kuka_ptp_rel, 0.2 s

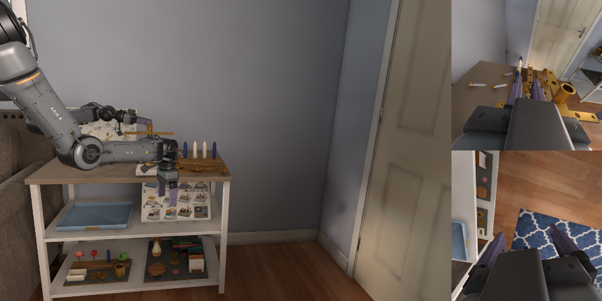R joints 25 -10 -21 60 -2 -86 25, 533 -34 739, 0 0 -100, 0 -100 0, 94. L joints 19 18 34 74 -66 -13 10, 643 412 972, 88 -44 -20, -45 -89 0, 21. Torso joints 450. Base. Camera 51 -1058 1225, 58 78 -24, 81 -59 5

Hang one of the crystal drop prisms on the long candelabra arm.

L: PTP_REL {A1 0.09, A2 0.28, A3 -0.42, A4 -0.66, A5 0.29, A6 -0.24, A7 -0.39}
L: GRIP(11.4)
